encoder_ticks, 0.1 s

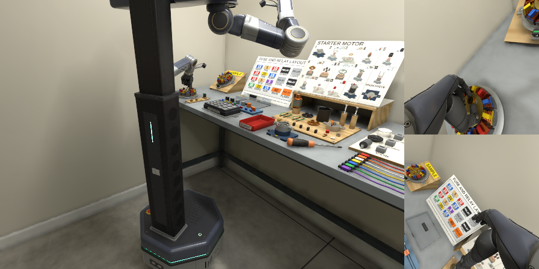R joints 73 77 -49 103 70 -98 17, 462 -373 1237, 0 0 -100, 100 0 0, 96, tips 15 -12 123, 21 106 124, 4 106 125, -13 107 122, -28 104 102. L joints -11 13 4 91 -30 -82 53, 502 234 910, 0 -1 -100, -68 -74 0, 9, tips 18 -30 106, 18 -62 109, 6 -45 65, -10 -42 57, -21 -41 52. Torso joints 700. Base. Camera -860 -659 1267, 79 46 -40, 50 -87 -1
2875,2924,1495,3218,2849,937,2240,96,15,-12,123,21,106,124,4,106,125,-13,107,122,-28,104,102,1918,2198,2093,3087,1702,1115,2656,9,18,-30,106,18,-62,109,6,-45,65,-10,-42,57,-21,-41,52,700,0,0,2048

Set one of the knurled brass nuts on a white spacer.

2875,2924,1495,3218,2849,937,2240,96,15,-12,123,21,106,124,4,106,125,-13,107,122,-28,104,102,1917,2198,2093,3087,1702,1115,2656,12,18,-28,107,18,-65,108,7,-44,65,-10,-42,58,-21,-41,53,700,0,0,2048
